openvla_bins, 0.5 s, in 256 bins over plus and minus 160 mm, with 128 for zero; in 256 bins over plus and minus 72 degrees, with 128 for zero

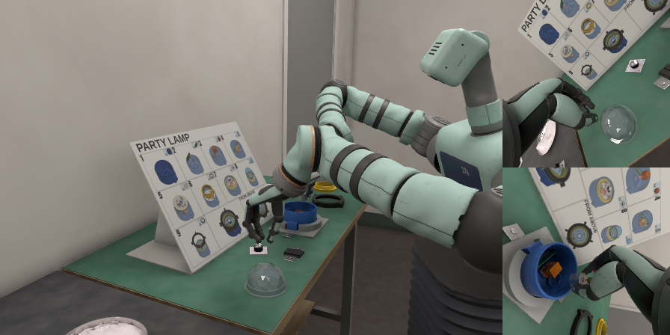R 140 69 1067, 19 81 56, -89 -10 44, 10, tips 13 23 104, 13 54 105, 5 38 53. L 26 129 738, 1 97 22, 89 9 -45, 7, tips 12 -29 104, 18 -49 105, 4 -49 106. Camera 401, -1 -97 -23

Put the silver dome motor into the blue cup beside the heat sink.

128 132 129 128 128 128 0 128 128 128 128 128 128 128 128 128 128 128 128 128 128 128 22 128 128 128 128 128 128 128 128 128
